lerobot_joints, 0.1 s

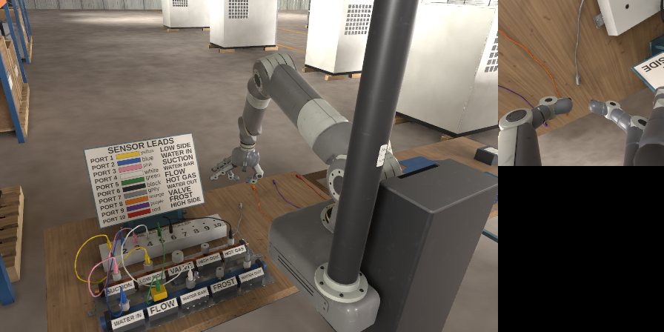R joints 1 64 -15 75 17 37 -92, 767 -125 159, 22 -2 -98, 57 82 11, 26, tips 0 -26 157, 30 124 157, 0 23 160, -30 124 157. Torso joints 983. Base. Camera -367 541 898, 76 -47 -45, -51 -86 3
{"j1.pos": 1.0, "j2.pos": 63.8, "j3.pos": -15.4, "j4.pos": 74.6, "j5.pos": 17.2, "j6.pos": 37.3, "j7.pos": -92.1, "grip.pos": 17, "thumb_x.pos": 0.0, "thumb_y.pos": -25.8, "thumb_z.pos": 157.4, "index_x.pos": 30.3, "index_y.pos": 124.2, "index_z.pos": 157.2, "middle_x.pos": 0.0, "middle_y.pos": 23.1, "middle_z.pos": 159.6, "ring_x.pos": -30.3, "ring_y.pos": 124.4, "ring_z.pos": 157.0, "t1.pos": 982.7, "forward.pos": 0.0, "left.pos": 0.0, "turn_left.pos": 0.0}

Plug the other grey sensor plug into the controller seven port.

{"j1.pos": 0.1, "j2.pos": 64.2, "j3.pos": -13.7, "j4.pos": 80.7, "j5.pos": 23.4, "j6.pos": 17.9, "j7.pos": -88.5, "grip.pos": 17, "thumb_x.pos": 0.0, "thumb_y.pos": -25.7, "thumb_z.pos": 157.5, "index_x.pos": 30.3, "index_y.pos": 123.4, "index_z.pos": 158.0, "middle_x.pos": 0.0, "middle_y.pos": 23.0, "middle_z.pos": 159.5, "ring_x.pos": -30.3, "ring_y.pos": 124.5, "ring_z.pos": 156.9, "t1.pos": 982.6, "forward.pos": 0.0, "left.pos": 0.0, "turn_left.pos": 0.0}
